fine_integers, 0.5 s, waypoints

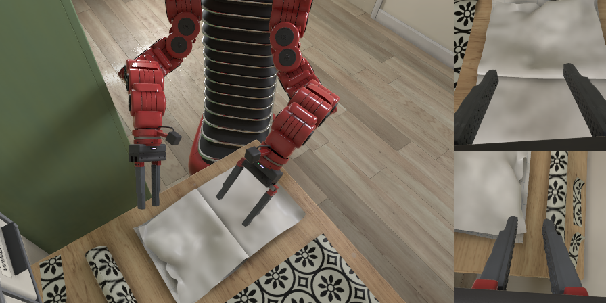R 744 -94 901, 78 16 -60, 59 -49 64, 30. L 715 106 895, 56 -43 -70, -60 -80 1, 80. Camera 1039 149 1595, -56 -11 -82, -19 98 0
74403,-9424,90064,21667,13654,11912,2994,71537,10583,89489,25477,-8543,10627,8000

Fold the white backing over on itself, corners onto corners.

73155,-11348,87671,16968,15851,11488,2994,75774,6012,86811,25690,-8408,10616,8000
